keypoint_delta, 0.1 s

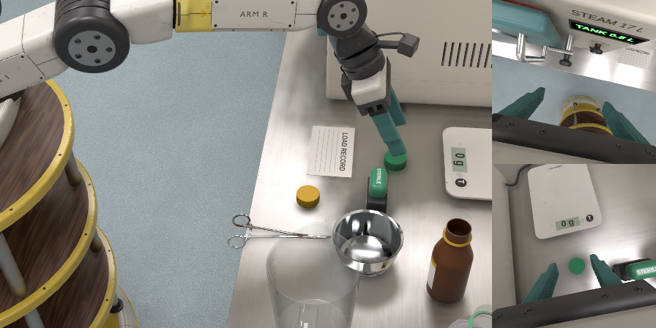R 203 793 883, 40 91 -6, -15 0 -99, 62. L -8 616 1155, 0 100 0, -16 0 -99, 110. Camera 861, -4 69 72, 100 6 0

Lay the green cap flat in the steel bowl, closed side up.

R501517499 L500500500500500500500500500
